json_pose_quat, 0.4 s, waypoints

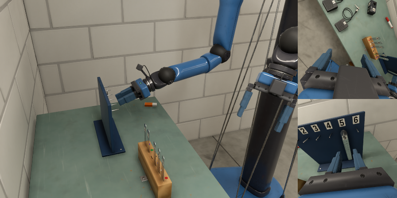R 622 -273 135, 91 -24 -34, -26 -97 0, 36. L 469 263 268, 45 5 -89, 55 -80 23, 94. Base. Camera 1046 586 656, -48 -73 -48, -83 55 0
{"right": {"position": [0.622, -0.273, 0.135], "rotation": [0.074, 0.813, -0.107, 0.568], "gripper": 0.036}, "left": {"position": [0.469, 0.263, 0.268], "rotation": [0.047, 0.922, 0.310, 0.229], "gripper": 0.094}, "base": [0.000, 0.000, 0.000]}

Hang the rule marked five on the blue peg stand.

{"right": {"position": [0.584, -0.264, 0.146], "rotation": [0.075, 0.812, -0.107, 0.568]}}
